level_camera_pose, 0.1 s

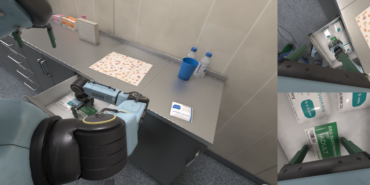R -255 641 508, -10 99 7, 53 -1 85, 110. L -402 270 547, 0 100 0, 97 0 22, 110. Camera 656, 8 67 74, 99 -12 0
R436660377490599507553499585110 L400568387500600500597500522110

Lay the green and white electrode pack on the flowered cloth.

R436660377490599508553499585110
